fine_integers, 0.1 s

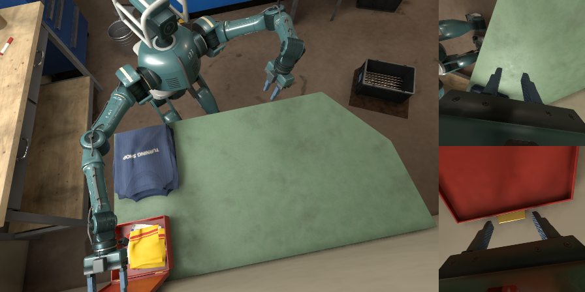R 704 -660 1102, 86 -48 -18, 49 87 0, 80. L 483 198 1064, -5 -27 -96, 99 -17 -1, 40. Base. Camera 824 -266 1843, -34 18 -92, 63 77 -8
70435,-66046,110155,4432,17138,-3747,7984,48335,19774,106382,22560,19048,-3167,3994,0,0,0

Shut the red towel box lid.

70648,-66239,110121,4429,17007,-3730,7985,48327,19772,106383,22561,19048,-3173,3994,0,17,0
